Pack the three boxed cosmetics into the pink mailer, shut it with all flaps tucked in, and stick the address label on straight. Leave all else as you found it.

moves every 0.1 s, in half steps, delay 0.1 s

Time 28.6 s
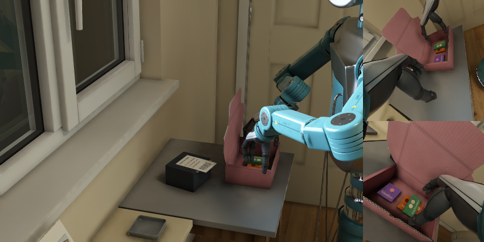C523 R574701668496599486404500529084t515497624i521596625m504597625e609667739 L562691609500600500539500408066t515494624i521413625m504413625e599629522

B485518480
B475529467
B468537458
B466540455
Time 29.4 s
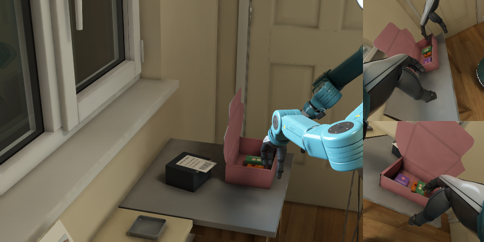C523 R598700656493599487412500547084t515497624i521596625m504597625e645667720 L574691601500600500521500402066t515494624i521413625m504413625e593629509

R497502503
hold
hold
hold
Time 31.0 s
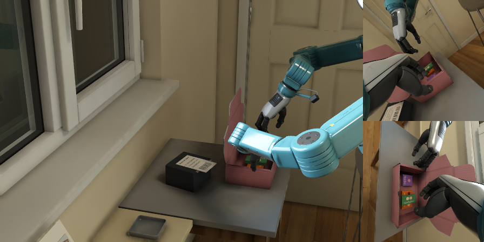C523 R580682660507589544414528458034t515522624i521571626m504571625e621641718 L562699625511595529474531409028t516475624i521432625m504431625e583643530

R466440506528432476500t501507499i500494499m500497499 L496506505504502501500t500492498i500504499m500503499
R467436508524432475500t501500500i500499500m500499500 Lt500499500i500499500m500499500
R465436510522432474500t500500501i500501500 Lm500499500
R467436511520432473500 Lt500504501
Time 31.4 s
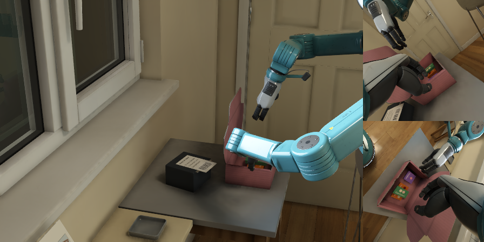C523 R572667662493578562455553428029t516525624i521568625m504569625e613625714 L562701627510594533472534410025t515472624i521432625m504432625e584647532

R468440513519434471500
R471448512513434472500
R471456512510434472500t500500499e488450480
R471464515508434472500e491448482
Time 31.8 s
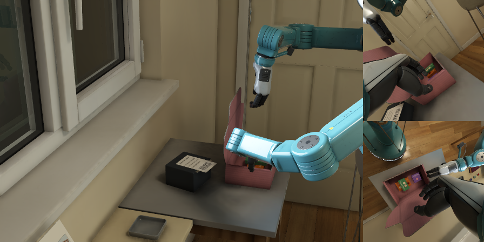C523 R566657664479574564498565424029t515524625i521569625m504569625e611618710 L562701627510594533472534410027t515474624i521432625m504432625e584647532

R473472516504436474500e491464479
R475482518499438473500e494474482
R475488518496438473500e496474483
R476494519492438475500e493482481
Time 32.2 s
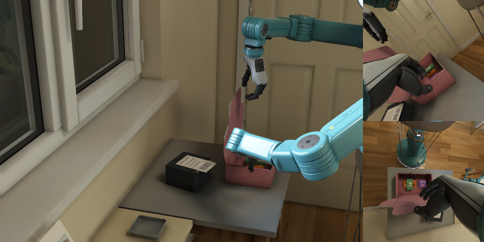C523 R559651667467579552545561435029t515524624i521569625m504569625e609609707 L562701627510594533472534410028t515474624i521432625m504432625e584646532

R477496517488440477500e494482482 L500500500
R480496514486440480500e494488482
R480496512483444483500e494496482
R484498507482452487500e494496485
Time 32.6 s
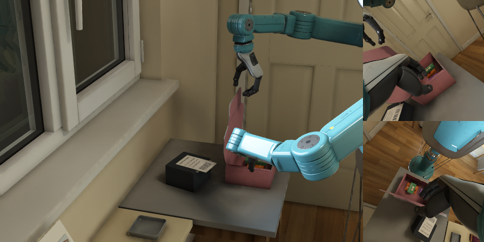C523 R555651670463588529578546457029t515524624i521569625m504569625e608605703 L562701627510594533472534410028t515474624i521432625m504432625e584647532

R488496505484464491500e496492489
R495496503491478495500e498492493
R496498502497490497500
hold
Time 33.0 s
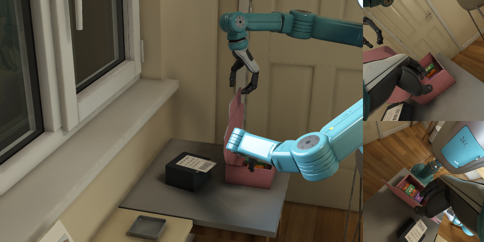C523 R553650670464593512588538472029t515524624i521569625m504569625e607604700 L562701627510594533472534410028t515474624i521432625m504432625e584647532

hold
hold
R500522500t500504500i500495500m500495500 L502512501
R499542502500498500500 L502522501500498500500
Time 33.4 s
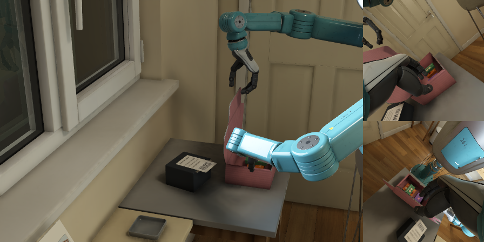C523 R552652670464593511589537473028t515525624i521568625m504568625e607605700 L562701627510594533472534410028t515474624i521432625m504432625e584647532

R499552502i500495500m500495500 L502524501
R500550500t500503500i500495500m500495500 L502520501
R500548500t500503500i500495500m500495500 L500518500
R500544500t500503500i500495500m500495500 L500514500
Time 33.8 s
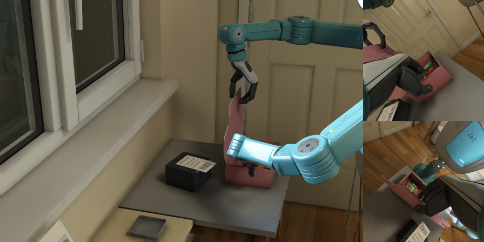C523 R552661670464593511589537474018t516529624i521562625m504562626e607610701 L562706627510594533473534410028t515474624i521432625m504432625e585649533

R504530498499500502500t499504500i500495500m500494500e504508508 Lm500500501
R507514498500500503500i500495500m500494500
R510502498t500504501i500494500m500494500
R511502496500500503500t500504501i500494500m500495500
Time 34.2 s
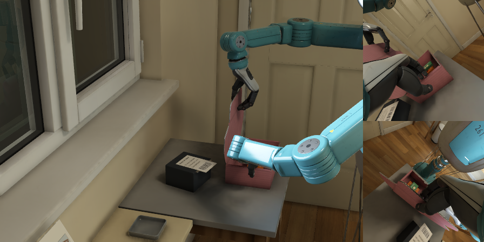C523 R553666670463592511588539474007t515533624i521556626m504555626e607612702 L562706627510594534473535410028t515474624i521432625m504432625e585650533

R510502498500500506500t500505500
R510502498502500507500t501509497i499494497m500497498
R508502496504500511500t502518493i499489494m500494496
R507502498505500512500t503524489i498484492m500492495 Lm500500501
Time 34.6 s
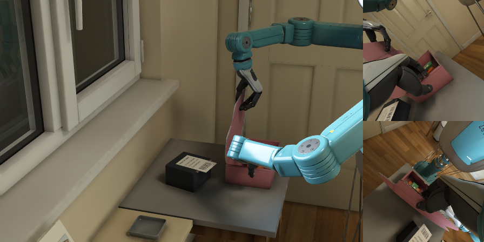C523 R556667669458590513586544474000t515537624i521551625m504552625e609612707 L562706627510594534473535410028t515475624i521432625m504432625e585650533

R510500498504500514500 Lm499500502
R510500498504500517500t503523490i496484493m501491496 L500510497
R513502498504500519500t501524490
R517502496506500521500
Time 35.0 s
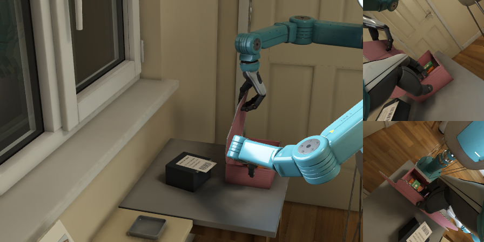C523 R557667668449585515581553476000t517537624i525550625m504550625e611612710 L562706627510594534473535410028t515475624i521432625m504431626e585650533

R518504494508500522500 Lm500501501
R518506494509500526500
R519508496510500532500
R519510496511500536500
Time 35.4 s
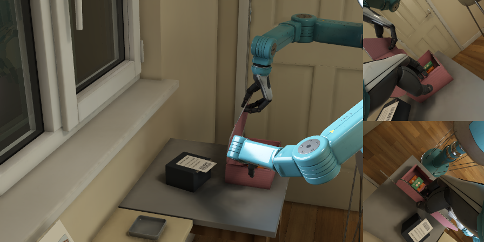C523 R561668667433572520569570479000t517537624i525550625m504550625e614611717 L562706627510593534473536411028t515475624i521432625m504431626e585650533

R517512496515500541500e508494515 Lm500502500
R514514496515500547500e503496505
R513514498515500550500i495484492
R510516498516500553500
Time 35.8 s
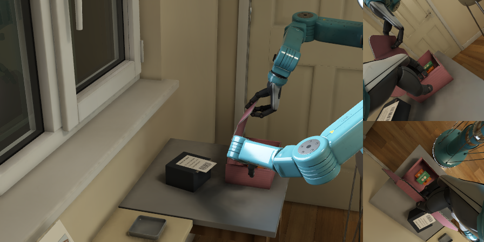C523 R564670667414544526542590488000t516537624i523550625m504550625e615611719 L562706627510593534473535410028t515475624i521432625m504431625e585650533

R507518498517500554500 Lm500503500
R504518498516500555500
R501520498517498557500i501485493
R498522499518498560500
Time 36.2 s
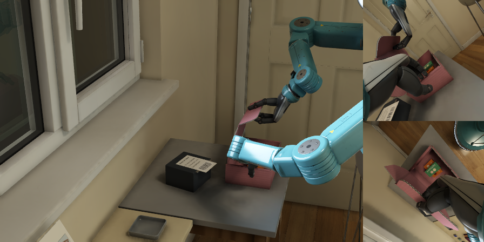C523 R565672667405510529510600497000t515537624i518550625m504550625e613616716 L562706627510594534473535410028t515475624i521432625m504431625e585650533

R497522500518500560500e491570464
R496520502518500560500e505592473 Lm500503500
R494520500518500560500e518602481
R493520502517500557500e527600484
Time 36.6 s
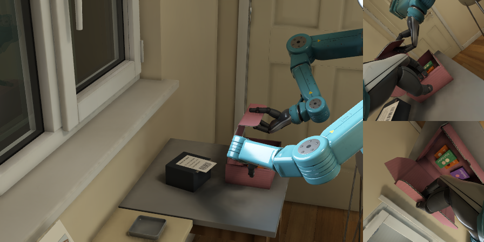C523 R564674666412461527462592511000t516537624i522550625m504550625e613636708 L562706627510594534473535410028t515475624i521432625m504431625e585650533

R492518504517500554500e530588483 Lm500503500
R492516504517500548500e528572482
R493512502513500534500e521550484 Lm500504500
R496508502509500521500e515532492
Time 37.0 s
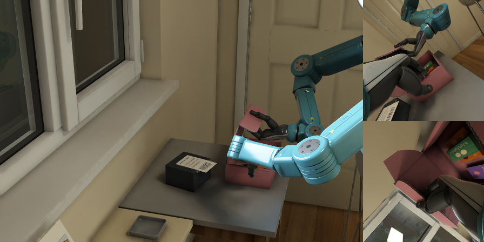C523 R564676667429433522436575519000t516537624i522549625m504550625e618648706 L562706627510594534473535410028t515475624i521432625m504431625e585650533

R496506502506500515500e511522493
R496506502504500514500
L500510497
hold
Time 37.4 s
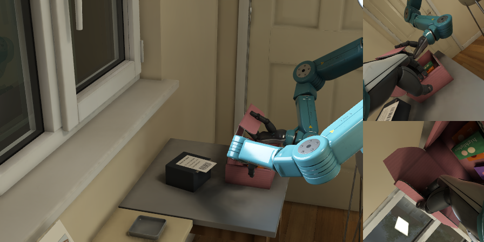C523 R564676667436425519428566521000t516537624i522549625m504550625e620654704 L562706627510594534473535410028t515475624i521432625m504432625e585650533

hold
R499498502496502486500t500513496i498493497m500496498e511504518
R499494502492502472500t500501500i500501500m500499500e520504535
R499488502487500457500t500499500m500501500e527502546
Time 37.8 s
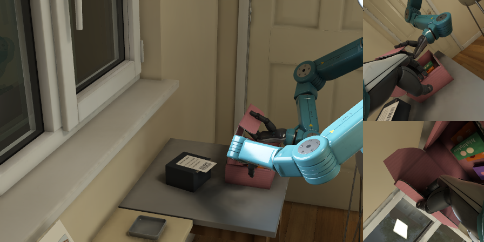C523 R563676667429432522435574519000t516535625i522550625m504550625e622654707 L562706627510594534473535410028t515475624i521432625m504432625e585650533

R496484502484500447500t500499500i501502500m500502500e518488547
R496482502483500443500t500499499i500502500m500503500
R494480500483500443500t500499499i500503500m500503500
R493480502481498442500t500493499i500511500m500511500
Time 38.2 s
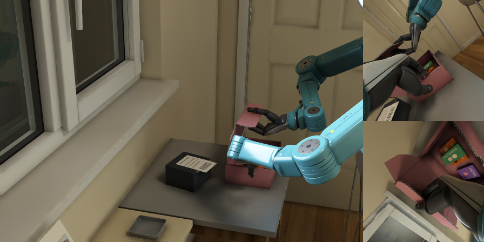C523 R562674667409469528470595509006t515532624i522552625m504553625e624650715 L562706627510593534473535410028t515475624i521432625m504432625e585650533

R493480502481498442500t500488500i500515501m500514500e484452518
R493480502484500442500t500487500i499513501m500512500e480448514
R494480500484500445500t500492500 Lm501502500
R501478498485500450500t500499500
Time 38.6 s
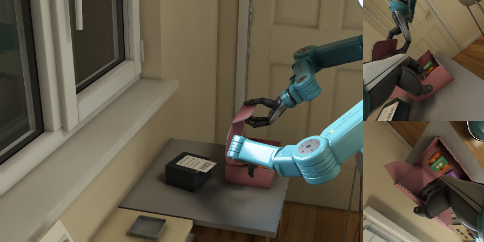C523 R561671668404507529507600498031t515520624i522567626m504567625e622642718 L562706627510593534473535410028t515475624i521432625m504432625e585650533

R512474495487500457500t500504500
R534468487492500472500t500506500
R551464486e490474499 L500506497m500503501
R546468492495500493500e494462508 L495490493499504504500
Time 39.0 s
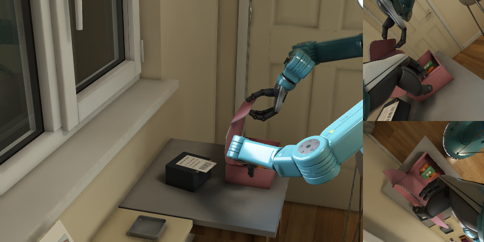C523 R567665665410533527532594490029t515524624i521568626m504568625e619635718 L562706627510594534473535410028t515475624i521432625m505431625e585650533

R533474504490502487500e500458518 L486472491501510511500m499503500
R522476524479502475500e519468537 L468458491508524528500m499501499
R516476540469498466500 L455458488513538543500m500498499
R512472554461496462500 L449464486518544550500
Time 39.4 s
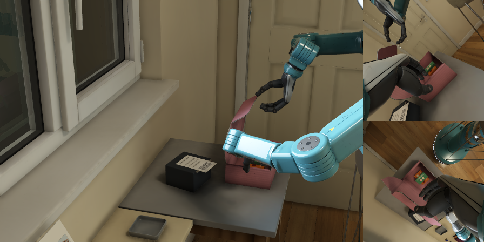C523 R573660669417551520547585478028t516525624i521568626m504568625e622628726 L555698625498592538452533418027t515475624i521432625m504434625e583647533

R511470562457492464500 L452470483521546549500m500498500e490490512
R506472568453492468500 L461472478522546545500e492490506
R499480572454492471500 L470470477523544543500e495494503
R492488572455494475500 L474470481526542540500e496498505
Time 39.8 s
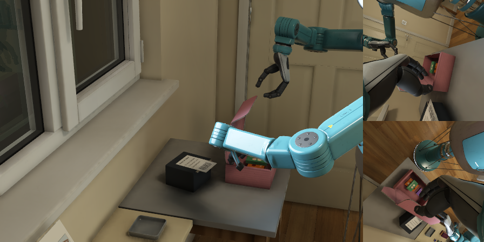C523 R575655680430571499565564459028t515525624i521568626m504568625e632627736 L547692622484583553423524441028t515475624i521432625m504432625e582646534

R486498569456496481500 L473470485529540540500
R480508567458498485500 L472472492530534536500
R477520564457498489500 L476474498528530532500
R474536559454498492500 L483478499526526528500
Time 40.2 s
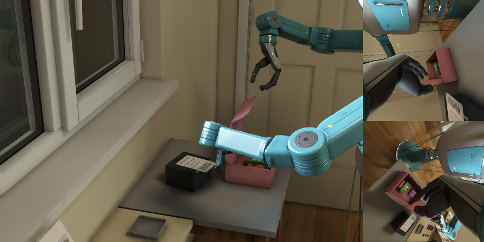C523 R572656695441575469574535443028t515525624i521568626m504568625e642631742 L541685620481562576405507471028t515475624i521432625m504432625e581646537

R473550556454500495500 L487482500523520522500
R477566549456502497500 L494492500514510512500
R481574541460504498500
R487574531469506500500 L500500500
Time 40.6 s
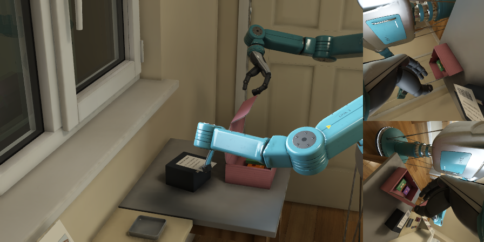C523 R567667704444565449575514436028t515525624i521568626m504568625e643637740 L539682620483552584402500480028t515475624i521432625m504432625e581646539

R495566525475508502500
R500556518479508500500
R501546514484506500500
R501526508492504501500
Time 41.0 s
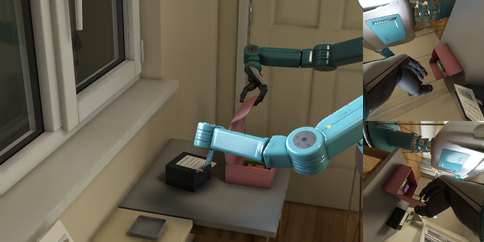C523 R566680709441553440572501430028t515525624i521568626m504568625e642646736 L539682620483552584402500480028t515475624i521432625m504432625e581646539

R500512503
R499504502500500500500
R500502500500500500500
hold
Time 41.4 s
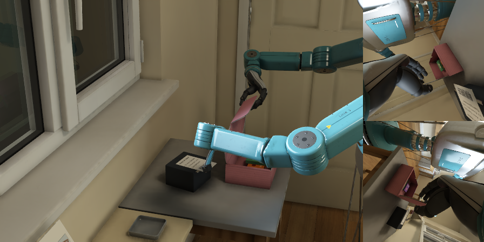C523 R566682709440552439571500430028t515525624i521568626m504568625e642647735 L539682620483552584402500480028t515475624i521432625m504432625e581646539

hold
R503500487500502500500t500501500i500496499m500498500 L504500514500504500500t500498500i500502500m500502500
R505500470499504502500t500504500i500493499m500495500 L507500529500506500500t500495500i500504500m500505500
R500500463i500494500e516508506 L512500539
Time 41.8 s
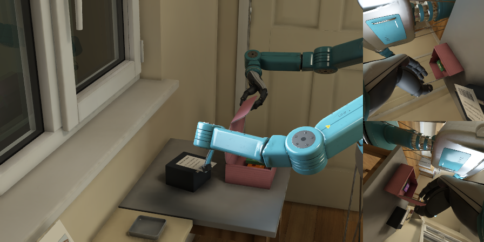C523 R566682707439552440570500429026t516526624i521566625m504567625e643647736 L540682622484552584402500481026t515474624i521433625m504433625e580647539

R491498464t500504500i500496500m500495500 L513500537t500496500i500504500m500505500
R490500465t499503500i500496500m500495500 L513502534t500496500i500504500m500505500
R492502469t499503500i500495500m500495500 L509502529i500504500m500505500e497500510
R497500482t500503500m500495500 L509500518t500498500i500504500m500505500e497498503
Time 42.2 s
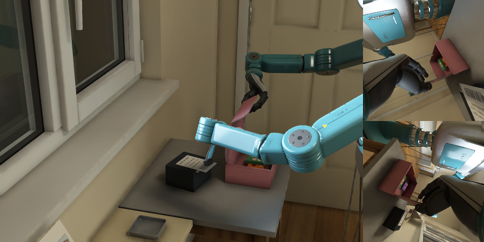C523 R565682700439551440570500428014t515530624i521560625m504560625e644649736 L542682629485552584402500482015t515469624i521438625m504440625e579648544

R502500491t500504500i500495500m500495500 L506498505t500501500i500504500m500505500e501498496
R505500497500502500500t500504500i500495500m500495500 L507500498i500504500m500505500
R505500497500504500500t500499500i500495500m500495500 L507500498500496500500i500504500m500505500
R505500497500510500500t500503499i499497499m500499499 L508500499500490500500i500505500m500505500
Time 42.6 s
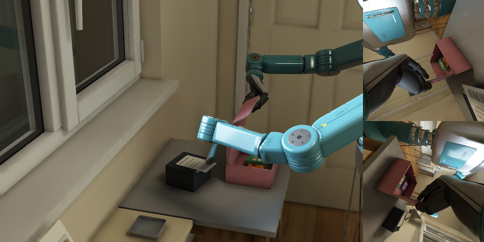C523 R565682698438552441569500428006t515533624i522554626m504555626e645650736 L544682631485552584402500482010t515469624i521443625m504446625e579647544

R507500495500518500500t501514495i499493496m500497497 L508502499502482501500i500505500m500501500
R511502493499528502500t503524491i499488494m501494496 L513502500503472500500i500505500
R515502489497538503500t503524491i499488494m501491496 L517502501504462501500t500492499i500502499m500503499
R514502486496544505500t503521492 L519502503506456502500t502483495i499507496m500507497
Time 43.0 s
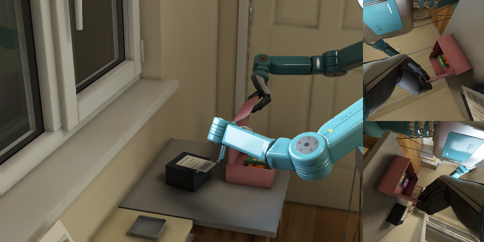C523 R567682697427551454554500416000t515537623i521549624m505555625e657652740 L546682631468551580407500463007t515470625i521449625m504447626e585650534

R513502485498546506500t503521491m500490495e577500521 L519504506506454502500t503474491i499512493m501510495
R511502483498546506500e568492518 L518504507505454504500t503476490i499511494m501512493
R510502482496544507500i499488494e558490515 L518504507505456504500m501513493e518484460
R507502485498536506500 L515502507505464504500t503478491e506478471
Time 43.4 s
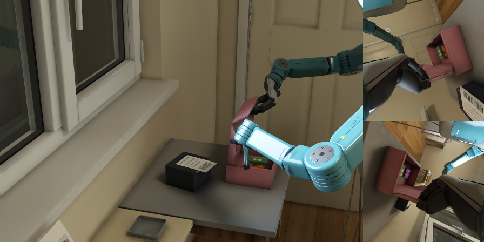C523 R569682695415547476527500404000t515537623i521549624m504554625e668652743 L548682632445548568422499438000t515464623i521452623m504447626e590650525

R505502488499530504500 L509502505505470504500
R502502491499524504500 L505502504503476503500m502513493
R502502494499520504500 L507500504504482501500
R501502496500518503500 L509500508503484503500e514524502
